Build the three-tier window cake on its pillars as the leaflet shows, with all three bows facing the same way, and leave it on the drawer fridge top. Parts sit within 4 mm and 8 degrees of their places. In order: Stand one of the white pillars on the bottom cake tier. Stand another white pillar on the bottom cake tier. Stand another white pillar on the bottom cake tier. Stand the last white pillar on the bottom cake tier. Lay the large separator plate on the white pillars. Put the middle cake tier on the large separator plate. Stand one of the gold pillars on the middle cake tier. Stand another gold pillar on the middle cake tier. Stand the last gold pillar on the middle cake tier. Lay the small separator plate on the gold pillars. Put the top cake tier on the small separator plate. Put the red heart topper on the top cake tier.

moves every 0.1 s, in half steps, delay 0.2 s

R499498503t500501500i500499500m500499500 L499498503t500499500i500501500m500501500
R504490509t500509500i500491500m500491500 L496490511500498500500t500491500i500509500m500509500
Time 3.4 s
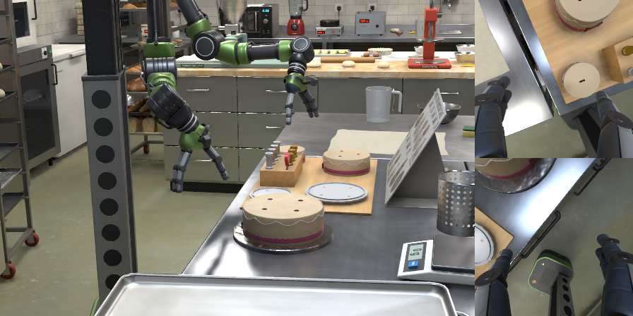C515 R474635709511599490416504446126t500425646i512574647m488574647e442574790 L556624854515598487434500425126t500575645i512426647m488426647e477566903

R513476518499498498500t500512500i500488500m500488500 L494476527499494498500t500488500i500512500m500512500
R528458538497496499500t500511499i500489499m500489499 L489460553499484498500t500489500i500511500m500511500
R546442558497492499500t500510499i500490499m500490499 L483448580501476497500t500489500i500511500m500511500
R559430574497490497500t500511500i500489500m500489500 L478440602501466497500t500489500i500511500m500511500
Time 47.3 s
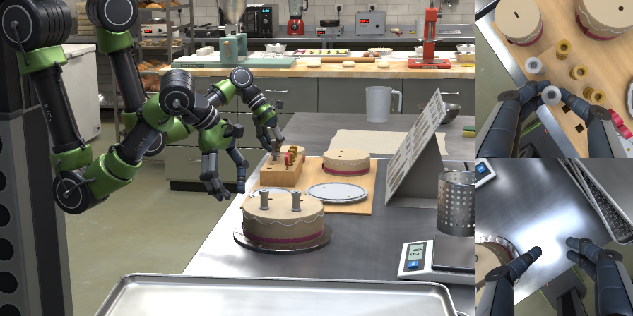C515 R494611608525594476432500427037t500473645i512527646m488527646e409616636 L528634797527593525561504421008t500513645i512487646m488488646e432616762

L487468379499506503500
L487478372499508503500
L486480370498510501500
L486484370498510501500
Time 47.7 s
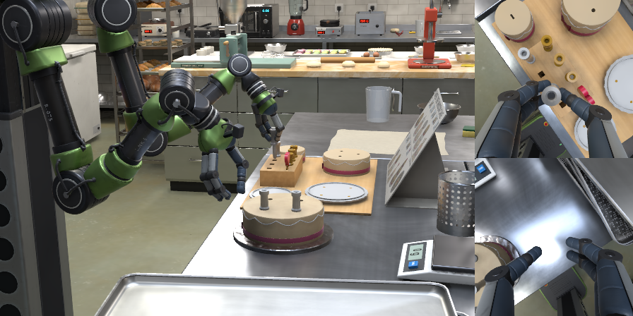C515 R494611608525594476432500427037t500473645i512527646m488527646e409616636 L527624783526593525559505419008t500513645i512487646m488488646e433616759

L486484370498510501500
L486486370496510502500
L486488370496512502500
L486488370496512502500
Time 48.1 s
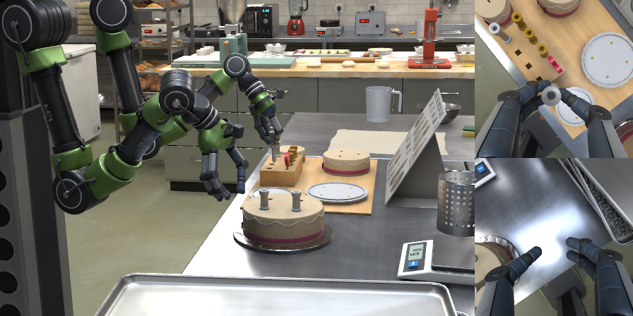C515 R494611608525594476432500427037t500473645i512527646m488527646e409616636 L525621760527594523555505416008t500513645i512487646m488488646e430617755

L487488372499512503500
L487488372499510503500
L486490370497510503500
L486490370496512502500
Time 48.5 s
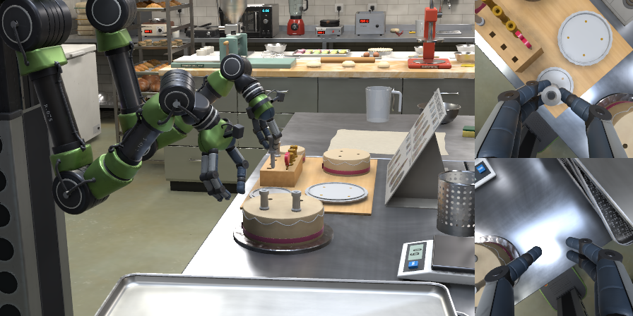C515 R494611608525594476432500427037t500473645i512527646m488527646e409616636 L523619737527594520549505413008t500513645i512487646m488488646e431617751

L486492370496512502500
L487492372498510501500
L486494370498508501500
L487494372498508501500
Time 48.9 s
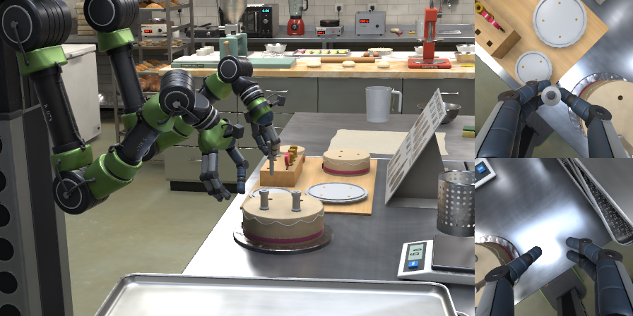C515 R494611608525594476432500427037t500473645i512527646m488527646e409616636 L521617715527595518543505410008t500513645i512487646m488488646e434616745

L486498377496508502500
L488502389
L490514419498504501500
L492520453
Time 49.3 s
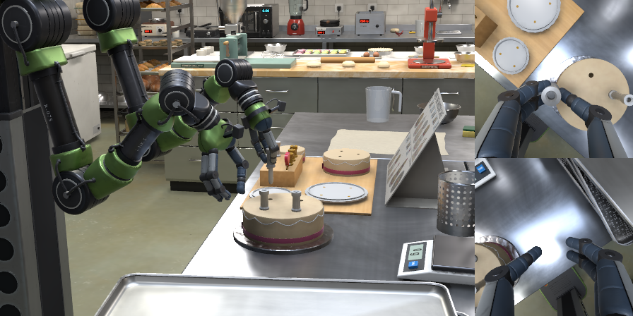C515 R494611608525594476432500427037t500473645i512527646m488527646e409616636 L519617692527595516538505408008t500513645i512487646m488488646e439614737

L496518482
hold
L498502501497502499500i500508496
hold
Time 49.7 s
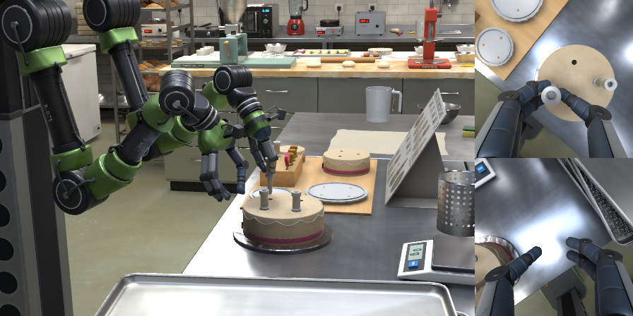C515 R494611608525594477432500427037t500473645i512527646m488527646e409616636 L518620681527595516537505407008t500513645i512487646m488488646e440613733

hold
hold
hold
hold
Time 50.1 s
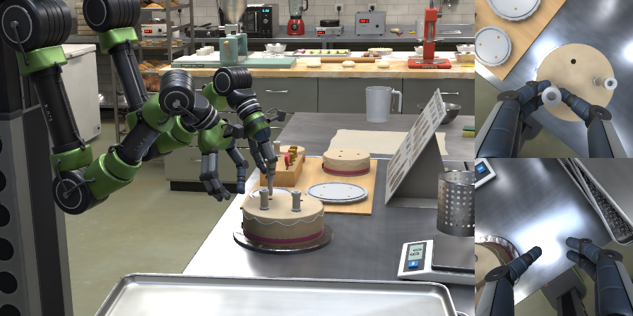C515 R494611608525594477432500427037t500473645i512527646m488527646e409616636 L518620681527595515536504407008t500513645i512487646m488488646e439613734

L499498503
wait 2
L499500503
L497502503499500503500
L497506503
L496508502
L498512501
L498512501
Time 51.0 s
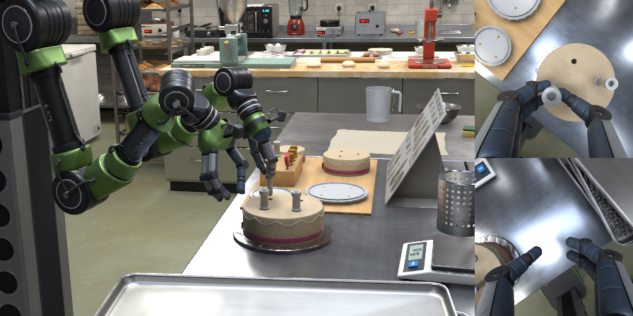C515 R494611608525594477432500427037t500473645i512527646m488527646e409616636 L518620681526595514536504407008t500513645i512487646m488488646e439613734

L498514501
L498514501
L497514503
L497512503
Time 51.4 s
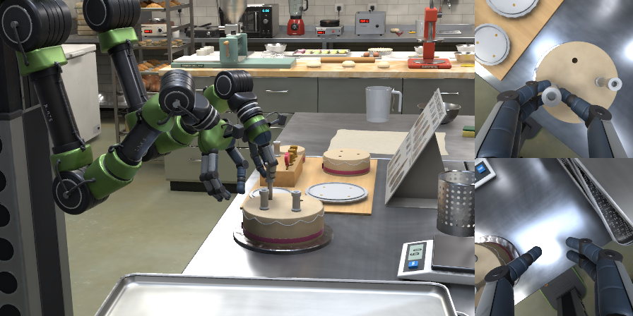C515 R494611608525594477432500427037t500473645i512527646m488527646e409616636 L518623681526596514536504407008t500513645i512487646m488488646e438613734

L499512503
L498512501
L498514501
L498514501
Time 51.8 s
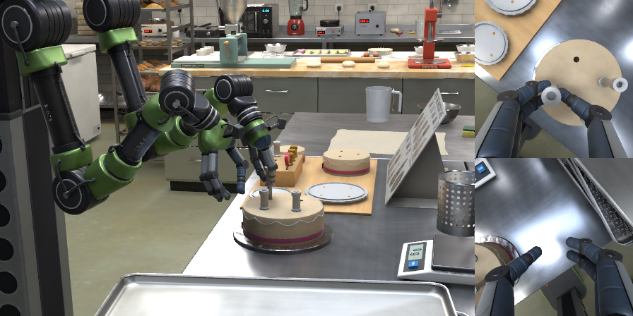C515 R494611608525594477432500427037t500473645i512527646m488527646e409616636 L518625681526596514536504407008t500513645i512487646m488488646e437614735

L499514503
L499512503
L499512503
L496514502
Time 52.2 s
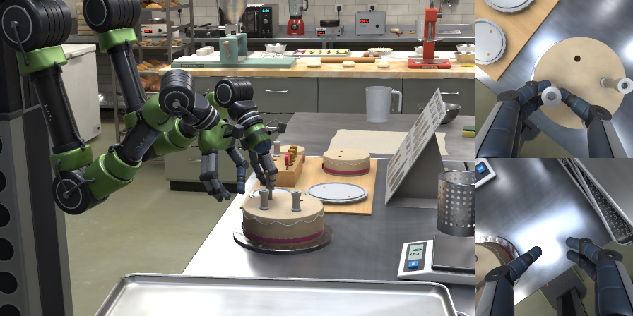C515 R494611608525594477432500427037t500473645i512527646m488527646e409616636 L518628681526596514536504407008t500513645i512487646m488488646e436614736

L496514502
L498514501
L499512503
L499512503
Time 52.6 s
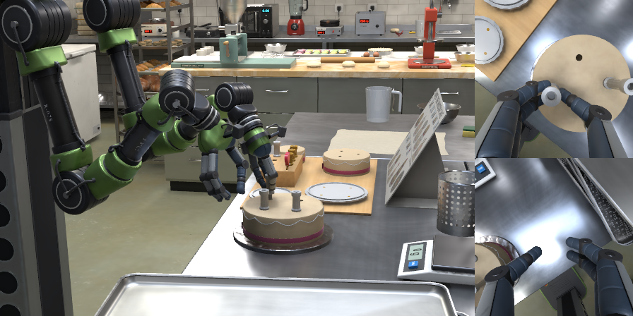C515 R494611608525594477432500427037t500473645i512527646m488527646e409616636 L518630681526596514536504407008t500513645i512487646m488488646e435615737

L499512503
L499512503
L499512503
hold
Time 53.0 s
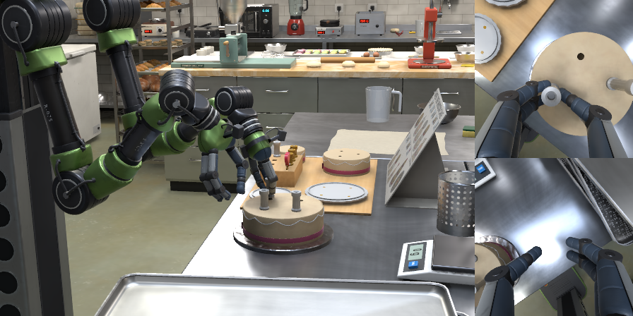C515 R494611608525594477432500427037t500473645i512527646m488527646e409616636 L518633681526596514536504407008t500513645i512487646m488488646e435615737

hold
hold
Lt500495498i500504499m500503499
Lt500499500i500501500m500501500
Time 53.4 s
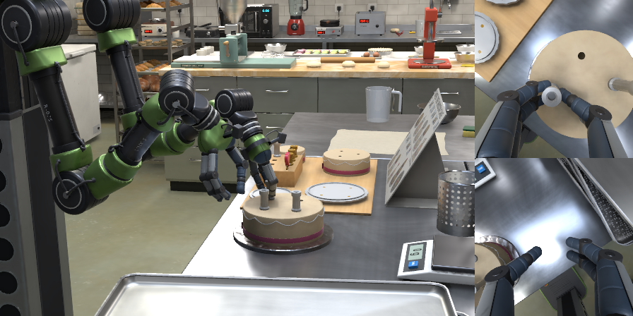C515 R494611608525594477432500427037t500473645i512527646m488527646e409616636 L518634681526596514536504407008t500513645i512487646m488488646e434615738

Lt500501500i500499500m500499500
Lt500502500i500497500m500497500
Lt500503500i500496500m500496500
Lt500506500i500493500m500492500
Lt500507500m500492500
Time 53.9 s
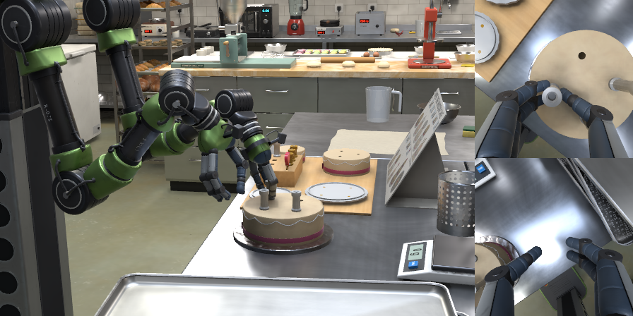C515 R494611608525594477432500427037t500473645i512527646m488527646e409616636 L518634681526596514536504407012t500515645i512485646m488487646e434615738

hold
Li500498501m500497501
hold
hold
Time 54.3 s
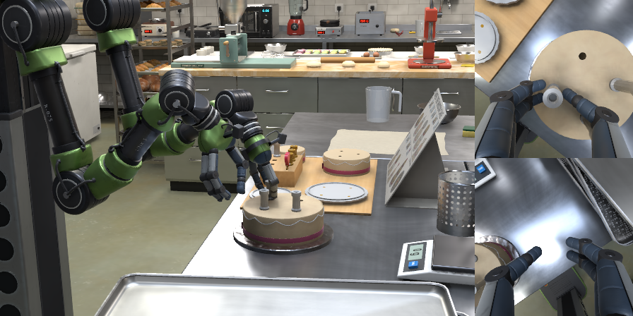C515 R494611608525594477432500427037t500473645i512527646m488527646e409616636 L518634681526596514536504407027t500522645i512479646m488479646e434615738

hold
L498478501
L498456505
L500436524500498500500
L503432551
L508448586500494500500
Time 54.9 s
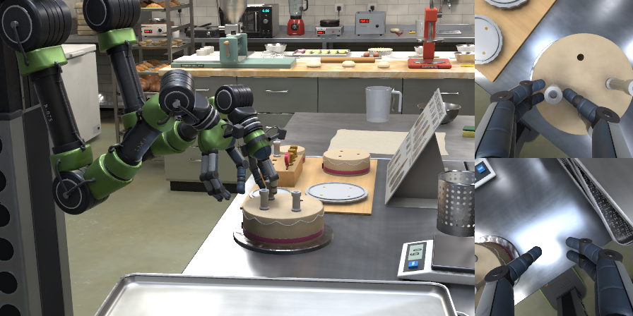C515 R494611608525594477432500427037t500473645i512527646m488527646e409616636 L518630682526596514536504407027t500523645i512478647m488478647e435615737

L510468616502492499500
L512486635502490499500
L512492639502490499500
L512496639502488499500
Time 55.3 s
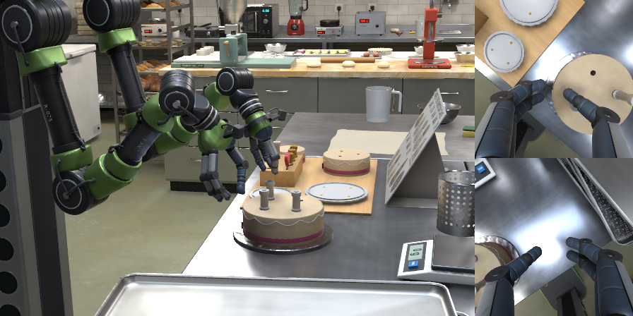C515 R494611608525594477432500427037t500473645i512527646m488527646e409616636 L519622696526595515539504408028t500523645i512478647m488478647e436615740

L511496637503488497500
L513496637503486497500
L514498638504486498500
L514498638504486498500
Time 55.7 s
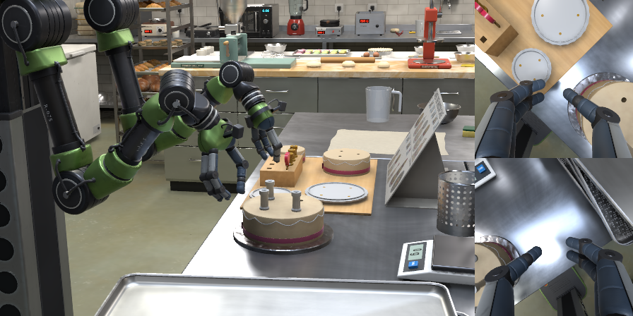C515 R494611608525594477432500427037t500473645i512527646m488527646e409616636 L522621721526595517545504411028t500523645i512478647m488478647e432616747

L514500638504486498500
L511502637503486497500
L511502637503486497500
L511502637503486497500
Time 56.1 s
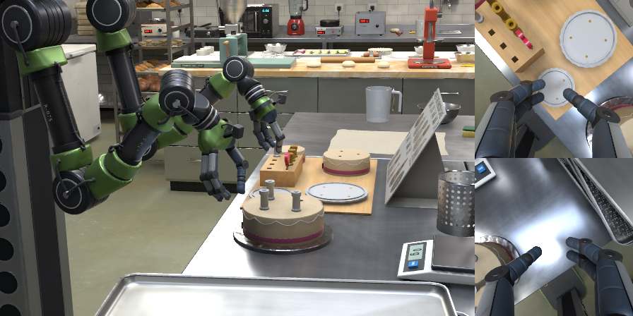C515 R494611608525594477432500427037t500473645i512527646m488527646e409616636 L525621745525595520553504415028t500523645i512478647m488478647e431617752

L511502637504486498500
L511504637502486499500
L513504637502488499500
L513506637501488497500
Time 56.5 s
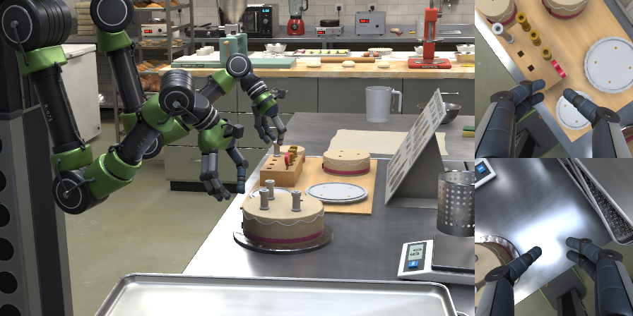C515 R494611608525594477432500427037t500473645i512527646m488527646e409616636 L527622769525594523559504420028t500523645i512478647m488478647e432617756

L513506637503488497500
L510510631504490498500
L510512620504492498500
L506518592502494499500
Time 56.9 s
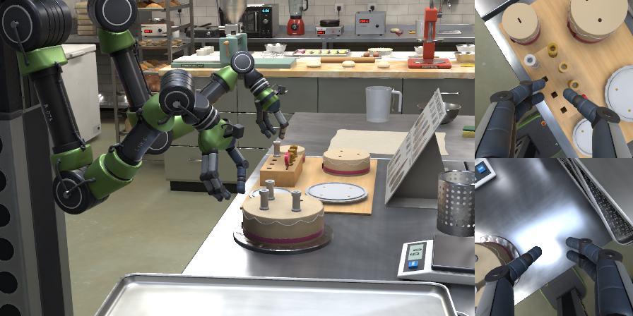C515 R494611608525594477432500427037t500473645i512527646m488527646e409616636 L530623793524594525565504424028t500523645i512478647m488478647e436615762

L503520560
L500514529
hold
L498500501
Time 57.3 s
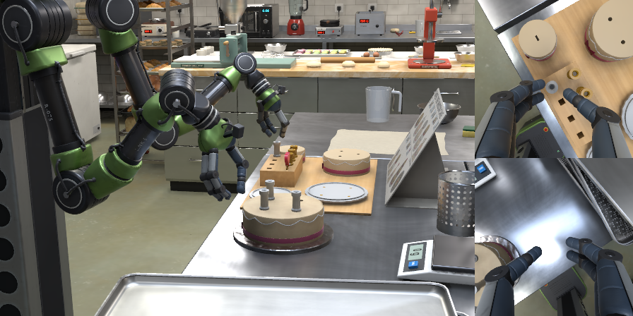C515 R494611608525594476432500427037t500473645i512527646m488527646e409616636 L531627808523594526567504426028t500523645i512478647m488478647e440614768

hold
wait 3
L497498497
hold
hold
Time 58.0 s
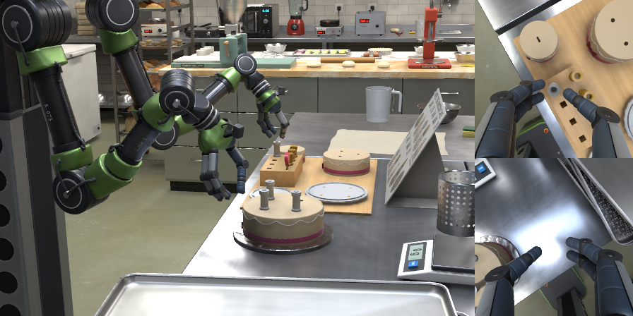C515 R494611608525594476432500427037t500473645i512527646m488527646e409616636 L531627809524593527568504426028t500523645i512478647m488478647e440614768

L499498498
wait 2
L497514499
L500530500
L497548499
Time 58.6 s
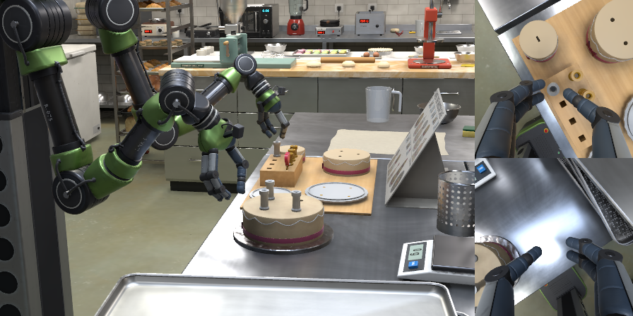C515 R494611608525594476432500427037t500473645i512527646m488527646e409616636 L531627809524593527568504426028t500523645i512478647m488478647e440614768

L500554500
L497552499
L497542499
L497524499
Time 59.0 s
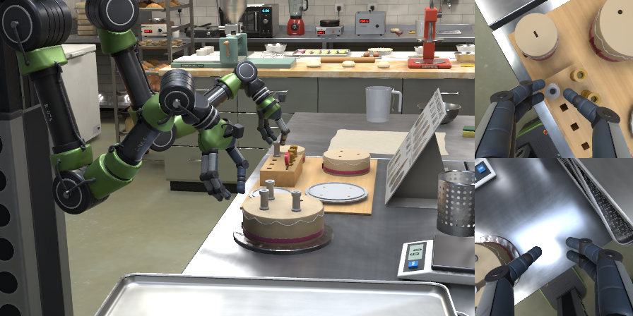C515 R494611608525594476432500427037t500473645i512527646m488527646e409616636 L531634809523593527568504426028t500523645i512478647m488478647e438614766

hold
hold
Lt500497501i500505500m500505500
Lt500496501
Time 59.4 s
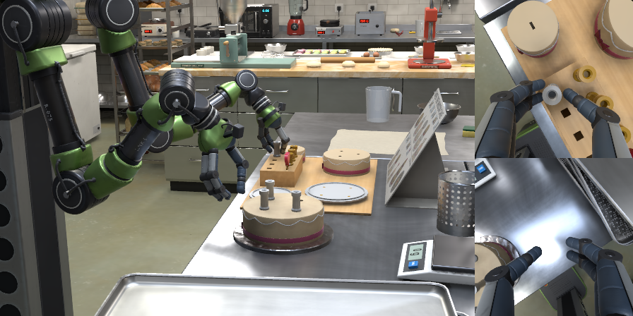C515 R494611608525594476432500427037t500473645i512527646m488527646e409616636 L531640809523593527568504426028t500523645i512478647m488478647e436615765

Lt500496500i500506500m500505500
Lt500494500i500506500m500505500
Lt500494500i500506500m500505500
Lt500495500i500506500m500506500
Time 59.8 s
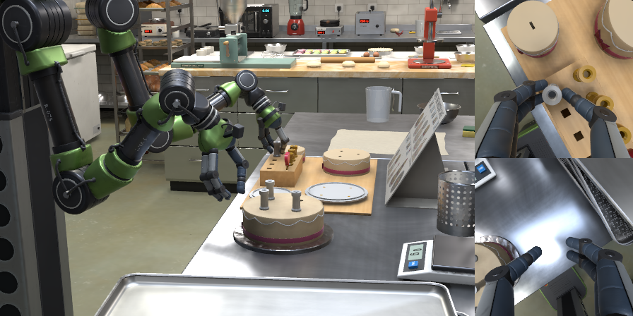C515 R494611608525594476432500427037t500473645i512527646m488527646e409616636 L531640809524593527568504426020t500520646i512483647m488483647e436615765

Li500506500m500506500
Li500502499m500501499
Lt500494498i500504498m500502499
Lt500490496i500506497m500505498
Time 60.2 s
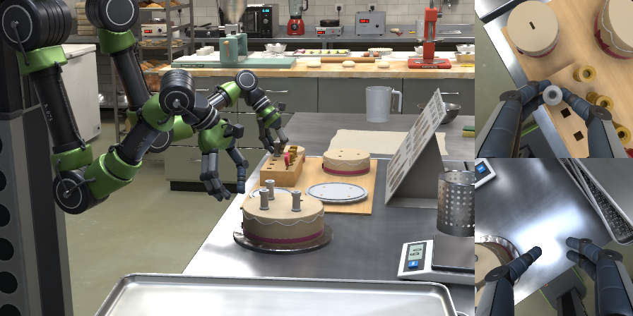C515 R494611608525594476432500427037t500473645i512527646m488527646e409616636 L531640809524593527568504426011t500515646i512488648m488488647e436615765

Lt500488495i500509496m500507497
Lt500490496m500508497
Lt500490496
hold
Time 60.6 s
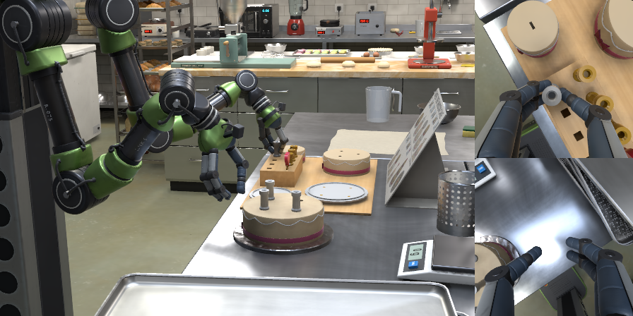C515 R494611608525594476432500427037t500473645i512527646m488527646e409616636 L531640809524593527568504426008t500513645i512488647m488488647e436615765

hold
L497476499
L497452499
L498416496
L499394487500502500500
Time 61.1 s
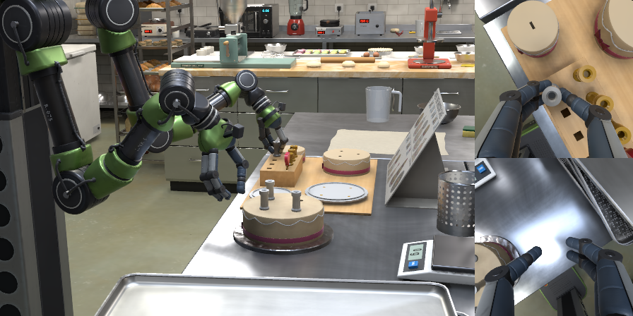C515 R494611608525594476432500427037t500473645i512527646m488527646e409616636 L531639809523593527568504426008t500513645i512488647m488488647e436615765

L500390456500504500500
L502402422500506500500
L502426392499506503500
L503444374499508503500
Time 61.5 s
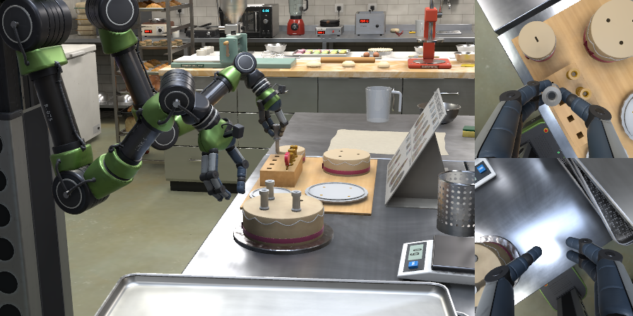C515 R494611608525594476432500427037t500473645i512527646m488527646e409616636 L531623806524593527567504426008t500513645i512488647m488488647e441613768

L501462366499508503500
L502472363498510501500
L502480363498510501500
L504486362498510501500
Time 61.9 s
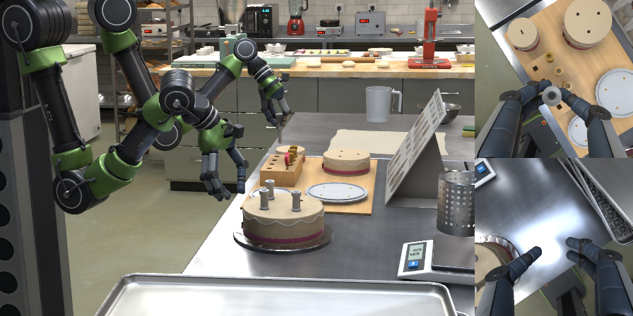C515 R494611608525594476432500427037t500473645i512527646m488527646e409616636 L532612786524593526563505423008t500513645i512488647m488488647e444613763

L503492360498510501500
L503494360496512502500
L503498360496512502500
L503500360496512502500
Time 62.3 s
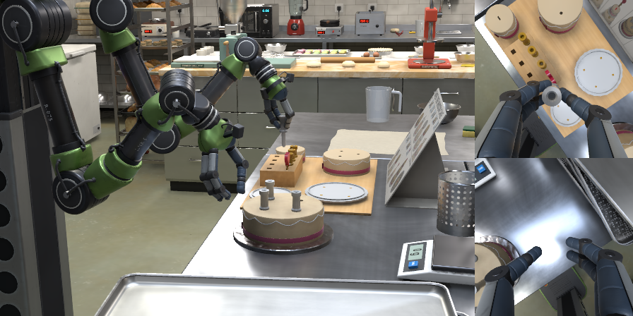C515 R494611608525594476432500427037t500473645i512527646m488527646e409616636 L533610762525594524559505419008t500513645i512488647m488488647e444613756

L503502360498512501500
L503504360498512501500
L504506362498512501500
L504508362498510501500
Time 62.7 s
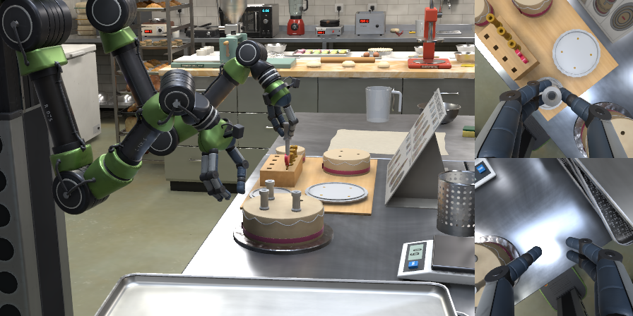C515 R494611608525594476432500427037t500473645i512527646m488527646e409616636 L534610737526594521553505415008t500513645i512488647m488488647e446613749

L504510362498510501500
L504512362498510501500
L504514362496510502500
L502516363496510502500
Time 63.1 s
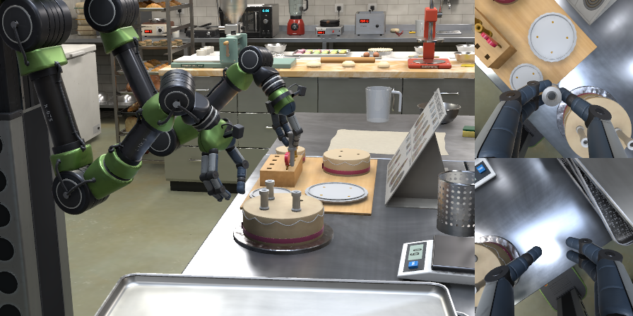C515 R494611608525594476432500427037t500473645i512527646m488527646e409616636 L535611713526595520548505412008t500513645i512488647m488488647e449611740

L502520368
L502524381497506499500
L502528411
L500530447499504498500
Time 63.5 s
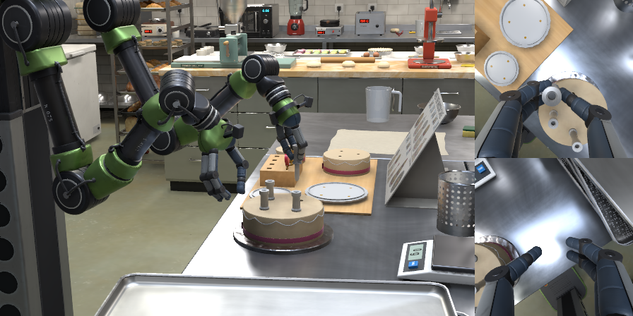C515 R494611608525594476432500427037t500473645i512527646m488527646e409616636 L536614689526595517543505410008t500513645i512488647m488488647e452608731

L499522478
hold
hold
hold
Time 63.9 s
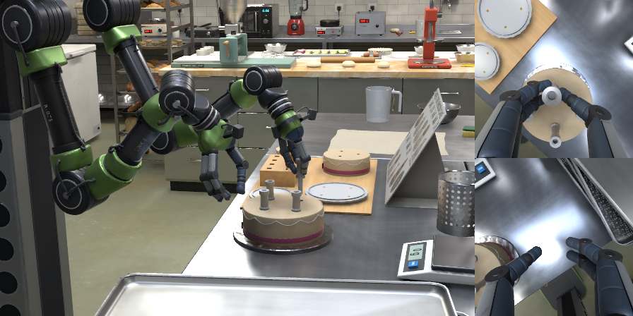C515 R494611608525594477432500427037t500473645i512527646m488527646e409616636 L537619676526595517541505409008t500513645i512488647m488488647e452606727

hold
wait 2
L500498504
hold
hold
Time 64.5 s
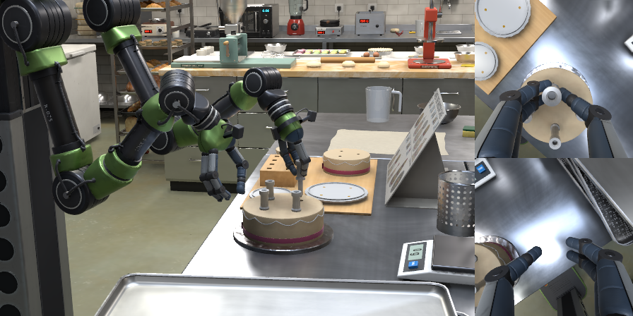C515 R494611608525594477432500427037t500473645i512527646m488527646e409616636 L537620676527595516541504409008t500513645i512488647m488488647e452607727

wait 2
L496500502
L496502500502500499500
L496506500
L498508501
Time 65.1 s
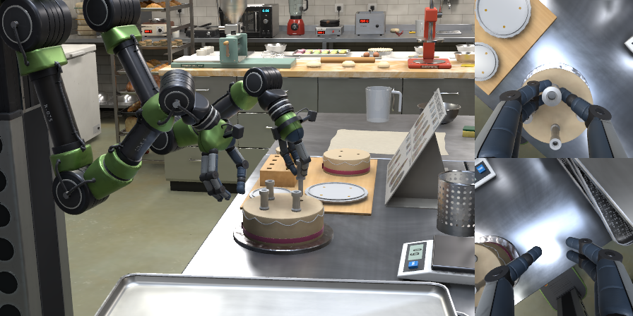C515 R494611608525594477432500427037t500473645i512527646m488527646e409616636 L537620676527595516541504409008t500513645i512488647m488488647e452607727

L498512501
L499512503
L498512501
L499512503
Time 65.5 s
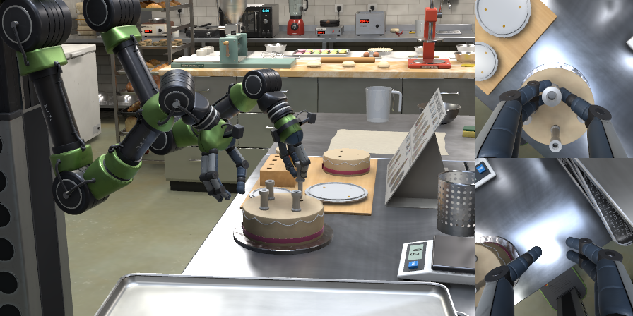C515 R494611608525594477432500427037t500473645i512527646m488527646e409616636 L537621676527595517541505409008t500513645i512488647m488488647e451607727

L498514501
L498514501
L498514501
L499512503
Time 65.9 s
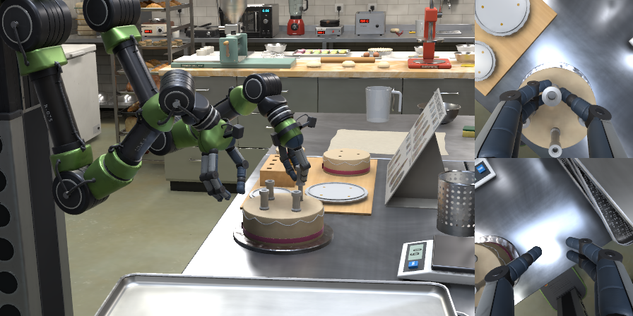C515 R494611608525594477432500427037t500473645i512527646m488527646e409616636 L537624676527595517541505409008t500513645i512488647m488488647e451607727

L497512503
L497512503
L496514502
L498512501
